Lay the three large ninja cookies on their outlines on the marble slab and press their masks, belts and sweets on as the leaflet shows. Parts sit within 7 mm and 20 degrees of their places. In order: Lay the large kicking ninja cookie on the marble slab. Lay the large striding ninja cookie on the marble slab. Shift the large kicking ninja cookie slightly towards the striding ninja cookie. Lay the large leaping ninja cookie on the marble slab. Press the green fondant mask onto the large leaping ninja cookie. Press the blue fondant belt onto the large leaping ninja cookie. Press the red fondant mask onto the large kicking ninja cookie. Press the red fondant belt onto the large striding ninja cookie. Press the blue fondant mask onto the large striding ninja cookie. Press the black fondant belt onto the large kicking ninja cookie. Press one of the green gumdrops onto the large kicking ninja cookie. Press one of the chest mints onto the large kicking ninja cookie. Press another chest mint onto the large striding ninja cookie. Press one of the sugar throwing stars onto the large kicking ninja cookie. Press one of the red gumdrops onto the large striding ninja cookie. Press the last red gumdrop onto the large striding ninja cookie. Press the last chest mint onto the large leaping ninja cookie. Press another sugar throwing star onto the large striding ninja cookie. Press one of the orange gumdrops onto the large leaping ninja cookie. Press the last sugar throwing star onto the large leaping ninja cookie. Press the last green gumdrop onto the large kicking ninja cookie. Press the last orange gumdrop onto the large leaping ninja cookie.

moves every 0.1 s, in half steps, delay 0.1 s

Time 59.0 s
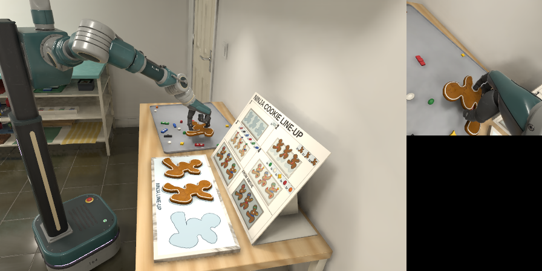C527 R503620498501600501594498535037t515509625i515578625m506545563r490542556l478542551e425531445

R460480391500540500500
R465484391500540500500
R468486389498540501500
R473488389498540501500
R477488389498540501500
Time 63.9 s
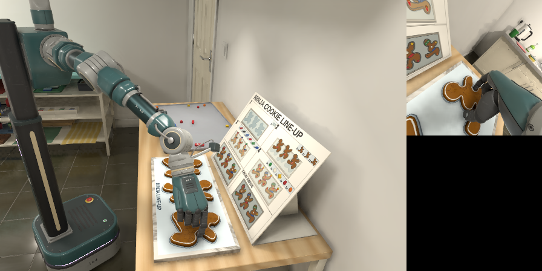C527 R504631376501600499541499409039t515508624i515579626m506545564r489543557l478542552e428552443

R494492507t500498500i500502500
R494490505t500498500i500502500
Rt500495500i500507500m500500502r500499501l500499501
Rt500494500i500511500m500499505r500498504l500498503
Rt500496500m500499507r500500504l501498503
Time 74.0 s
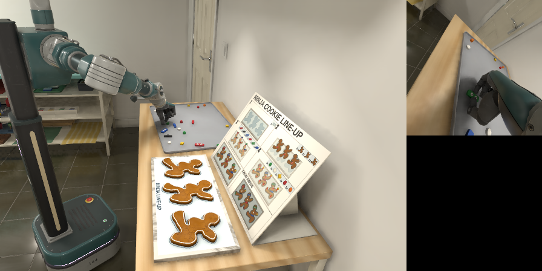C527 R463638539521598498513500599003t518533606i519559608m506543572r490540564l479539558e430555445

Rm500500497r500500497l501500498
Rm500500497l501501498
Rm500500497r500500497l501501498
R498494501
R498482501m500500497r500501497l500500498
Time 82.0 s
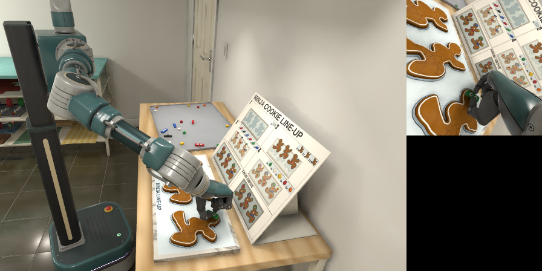C527 R516632384515598486568500573003t518533607i519558608m506545565r490542558l478541552e425557405

R497508503
hold
hold
hold
R497500503t500501499i500498499
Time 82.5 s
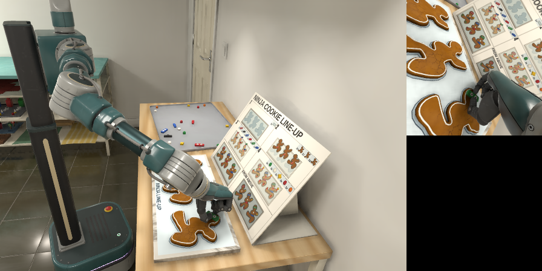C527 R516633384515598486568500573003t518534606i519559608m506545565r490542558l478541552e426557405

Rt500500501i500499500
R497498503t500499500i500501500
R495494504t500498500i500502500
R495484504t500497501i500503500
R494470507t500495501i499505500m500500502r500500501l500500501
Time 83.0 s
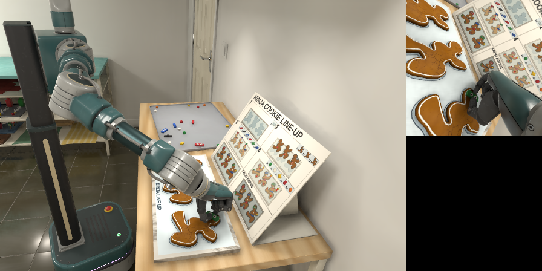C527 R516632384515598486568500573005t518532606i518560608m506545565r490542558l478541552e426557405

R492458521502498499500t499491500i498510500m500499505r500498503l500500503
R487454539501494502500t499487501i498514500m500499507r500499506l500498505
R479458560501490502500t499490500m500500506r500499505
R475466580502486504500m500500504r500500504l500499502
R470474598503482503500m500500503l500500502
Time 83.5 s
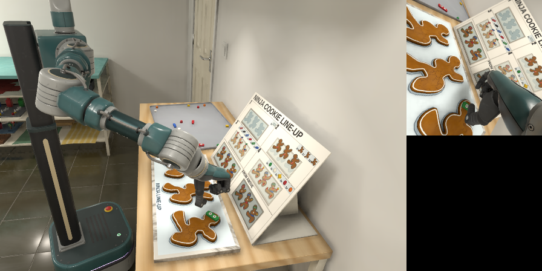C527 R514623393515598487564500577026t516518607i516575608m506544572r490540563l478539557e419554402

R470480606503482503500r500500502
R469484609504482505500
R467488610503480505500l501500501
R468490612503480505500r500500501
R467492610503480503500
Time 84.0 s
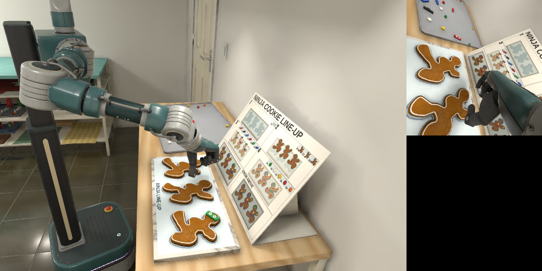C527 R506619420514599491550501587027t516518607i516576608m506543574r490540565l479539559e411550401

R469494609504480505500
R469496609503480505500
R468498612503480505500
R468498612502482504500
R467498610502482504500
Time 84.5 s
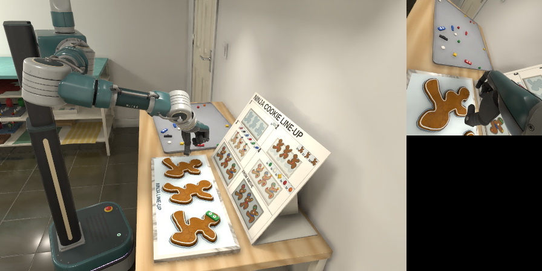C527 R498618449511599496534500594027t516518607i516576608m506544574r490540566l479539559e413548401

R469498609502480504500
R469502609503480505500
R469502609503480505500
R467504610502480504500
R467502610502480504500
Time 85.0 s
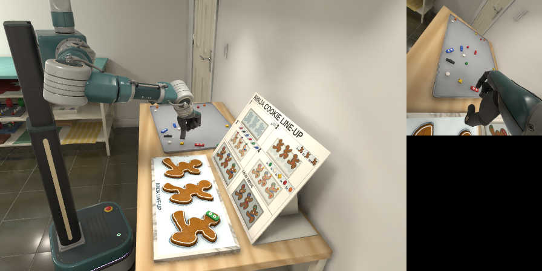C527 R491618477508600498517500598027t516518607i516576608m506544574r490540566l479539559e423549404

R467506610500482504500
R467506610500482504500
R467508610502480504500
R469510609502480504500
R468514607500482504500
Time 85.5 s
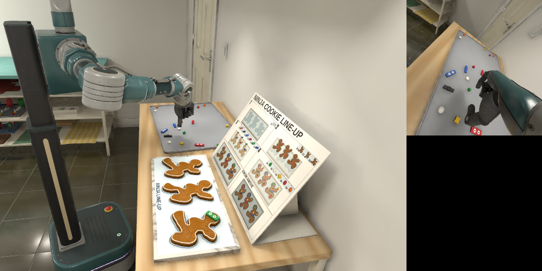C527 R483620506504600500500500600027t516518607i516576608m506544574r490540566l479539559e441554412

R468516603500482504500
R472520592502484504500e564522563
R475526580501486502500e555516561
R481530559500490500500e540516548
R484536541501494502500e525520535
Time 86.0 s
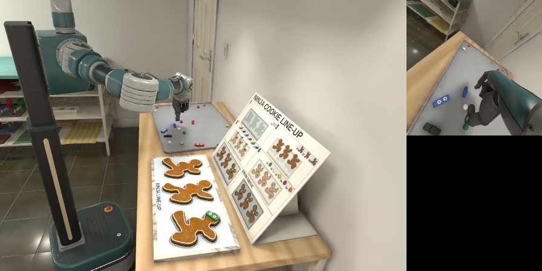C527 R477625530501600500485500599027t516518607i516576608m506544574r490540566l479539559e459561428

R491534519501496502500e512520521
R494528507e504514509
hold
R498504501
hold
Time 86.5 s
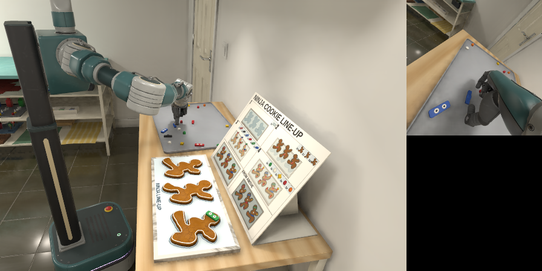C527 R476632534500600500483500599027t516518607i516576608m506544574r490540566l479539559e463565434

hold
hold
hold
R497500497
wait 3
R496508502
R495516504
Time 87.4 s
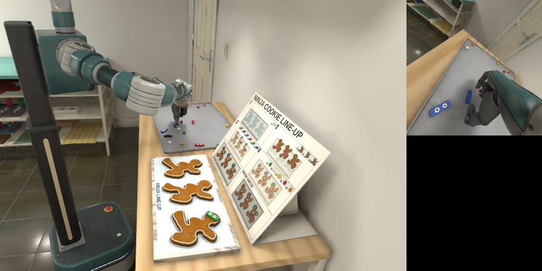C527 R476632533500600500483500599027t516518607i516576608m506544574r490540566l479539559e462565434

R494522505
R494522505
R495518503
R496512502
R498506501
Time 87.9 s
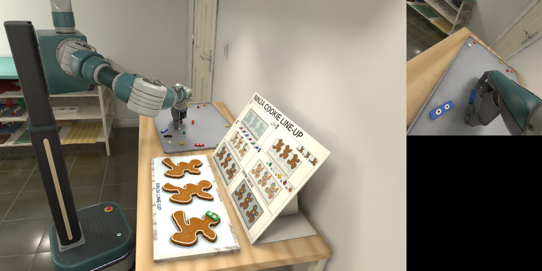C527 R475637534499600500483500599027t516518607i516576608m506544574r490540566l479539559e463567435

hold
hold
Rt500503500i500497500
Rt500505500i500495500
hold
Ri501495500
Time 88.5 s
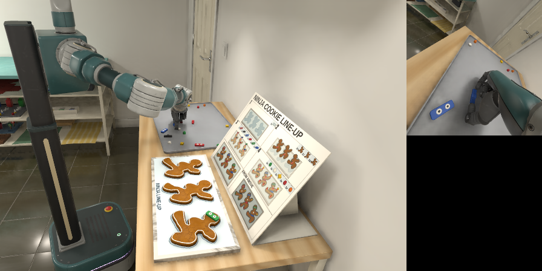C527 R475638534500600500483500599022t516521607i517572608m506544574r490540566l479539559e463567435

Ri501495500
Rt500498499i500498499
Rt500501499i500497498m500500497r500500497l500500498
Rt500502499
Rt501505499i501497499m500500497l500500497
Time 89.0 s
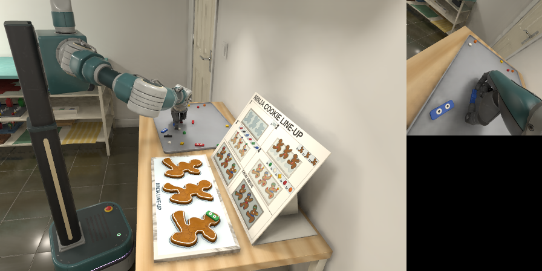C527 R475638534500600500483500599020t516521606i517569607m506544573r490540565l479540558e463567435

Ri500497500m500500497r500500497
Ri500496500m500500497l501501498
Rm500500497r500500497l501501498
Rm500500497r500500497l500501498
R496496500
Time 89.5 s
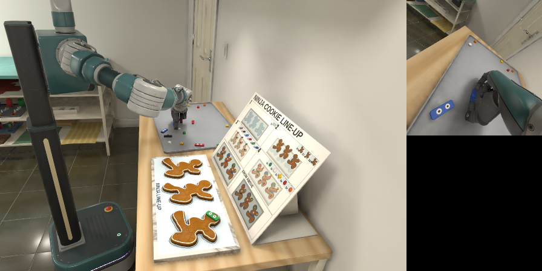C527 R475638534500600500483500599018t517523606i517569608m506544568r490540561l479540555e463567435

R497486499499502498500t499503499i501495498m500500497r499501498l500500498
R499472494499504498500
R501462478500512500500
R505458458500520500500m500501499r500501499l500501499
R510462431500532500500
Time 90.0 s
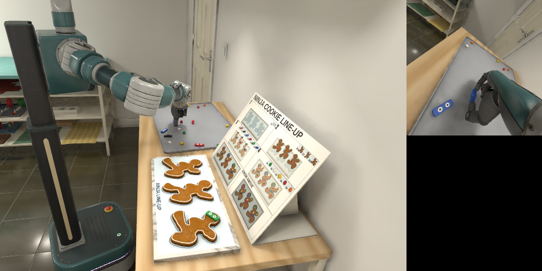C527 R476633531500600500489500599018t517523607i517569608m506544565r490541558l479541553e461565432

R512466413500544500500
R514472397500552500500
R516476391500554500500
R517480389498556501500
R517484389498556501500e401462444
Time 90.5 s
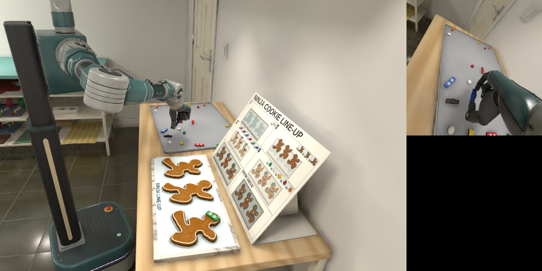C527 R480625506500600501530499595018t517524607i517569608m506545564r490542558l478542552e442555413

R519486388497556499500
R519486388499556498500
R518488386500556500500
R518490386498556501500e415478478
R518490386498556501500
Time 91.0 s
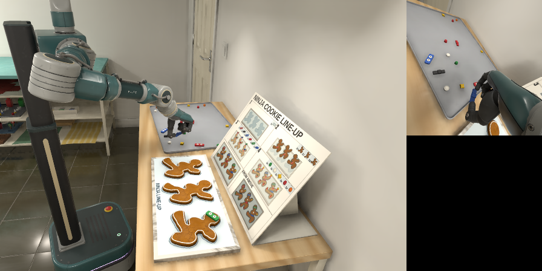C527 R484621476500600501573499568018t517524607i517569608m506545564r490542558l478542552e417546402

R520490387498556501500
R520492387497556499500
R520492387497556499500e449498495
R520492387499558498500e456504496
R518494386500558500500e469506499
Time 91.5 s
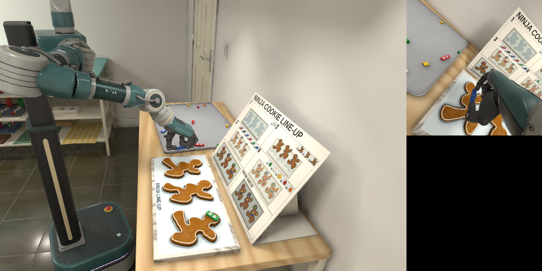C527 R490619446500600500597500524018t517524607i517569608m506545564r490542558l478542552e400542400

R519496388498556501500e479504498
R520496387498556501500e486508498
R520496387497556499500e495510498
R520498387497556499500e504510498
R520500387498556501500e517512499
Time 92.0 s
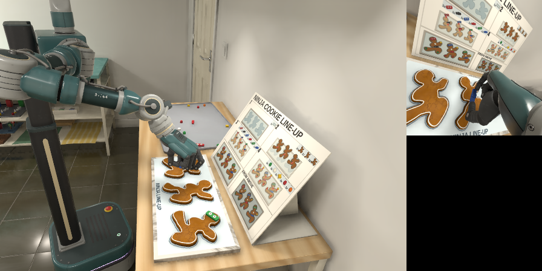C527 R494618416500600501596500473018t517524607i517569608m506545564r490542558l478542552e394544400

R520502387498558501500
R521506389498556501500
R518508392497554499500
R516512402497550499500
R515516414498544501500
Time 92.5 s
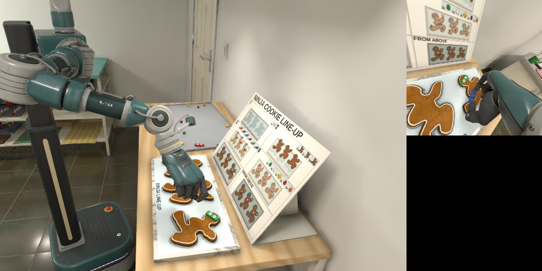C527 R499620386500600501572500430018t517524607i517569608m506545564r490542558l478542552e400546399

R514526434498534501500
R508534456498524501500e537518505
R505532478497512499500
R501526493
R498514501498502501500
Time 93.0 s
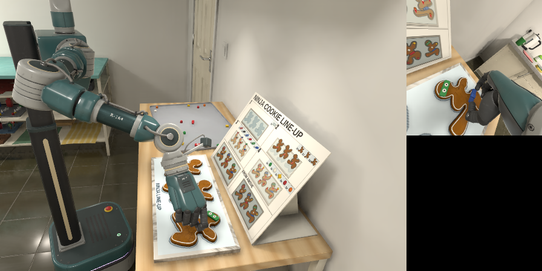C527 R502627372500600500554500416018t517524607i517569608m506545564r490542558l478542552e409549400

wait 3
R499500503
hold
R502500504
hold
hold
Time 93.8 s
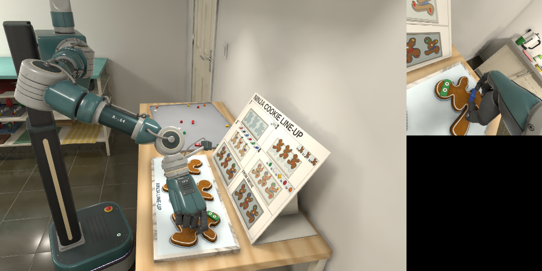C527 R502629373500600500553500415018t517524607i517569608m506545564r490542558l478542552e410550401

hold
R497508503
R496518502
R498522501
R498518501
R497512503
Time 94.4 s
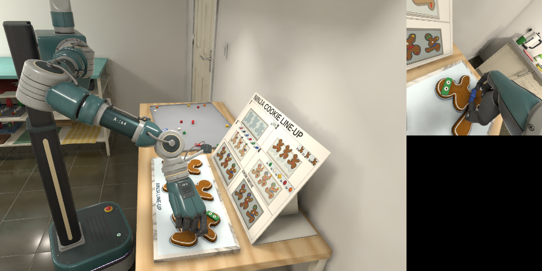C527 R502632373499600500553500415018t517524607i517569608m506545564r490542558l478542552e411550401

R497508503
R499508503
R499508503500500500500
hold
hold
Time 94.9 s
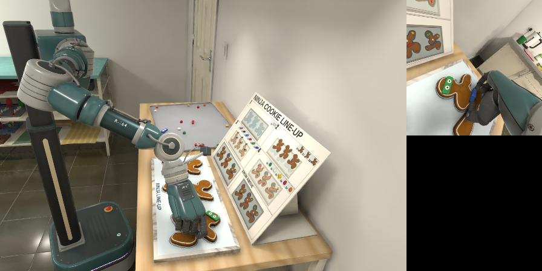C527 R502633373500600500553500415017t517524605i517569607m506545564r490542558l478542552e412550401

Ri500496499r500501500
R499504503t500501500i500498500r500501500
R499502503t500499500i500501500r500499500
R499498503t500498500i500501500r500499500
R499488503t500497500i500502500
R498472505500498500500t500497500i500502499
R498458519500496500500t499495501i499506500m500500502r500500501l500499501
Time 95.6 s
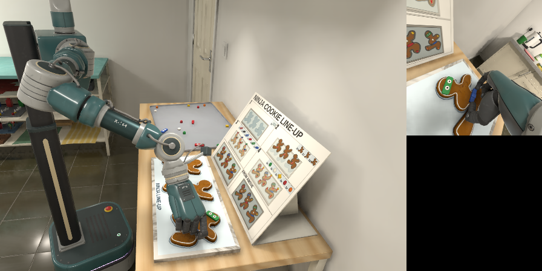C527 R502633373500600500553500415020t516523605i517571607m506545564r490541558l478542552e412550401

R498452534500492500500t499495501i499506500m500499505r500499504l500498504
R499454560500486500500m500499507l500500503
R499462580500480500500t500498501m500499507l500500503e479498497
R500472599500476500500i500501500m500500505r500500502l500500503
R501480607500474500500t500499500r500500502l500500502
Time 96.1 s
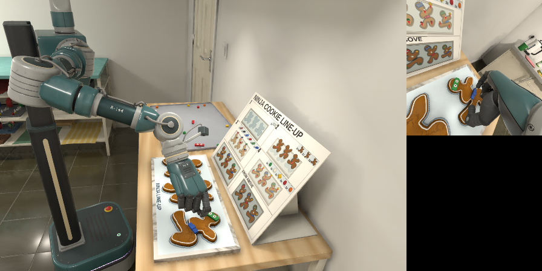C527 R502622384500600500561500421028t516517607i516577607m506543571r490540561l478541555e406548400

R499486613500474500500r500500502l500500502
R502488614500472500500m500500501r500500502
R500492615501472502500r500500502
R500494615501472502500r500500502l501499502e524508504
R500498615503472501500e526512503
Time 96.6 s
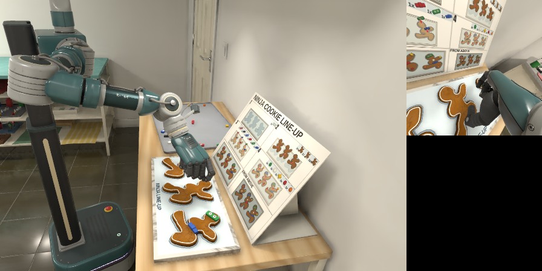C527 R503618412500600499578499438029t516516607i516578607m506543574r490540564l478540558e407547400

R500498615502472499500l501499501e534512506
R501498612500472500500e538506507
R500502615500472500500e550510512
R500504615500472500500e552510513
R499506613502472499500e554512517
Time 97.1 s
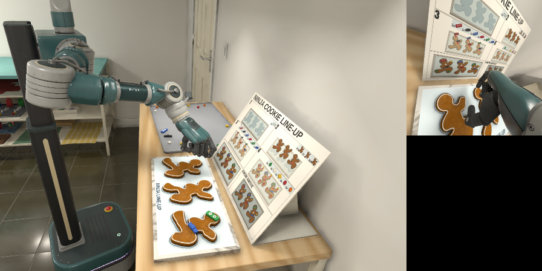C527 R503618441500600499591500459029t516516607i516578607m506543574r490540566l479539560e416549402

R499508613501472502500
R499510613501472502500
R500514610500474500500
R500518606502474499500
R500522595502476499500
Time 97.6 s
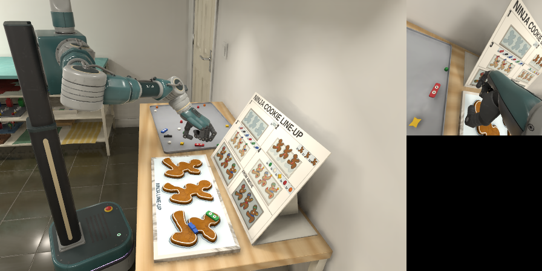C527 R504621470500600500599500483029t516516607i516578607m506543574r490540566l479539560e433553408

R498528580500480500500
R497536556500486500500
R497538537500492500500
R498534519502496499500
R497526508
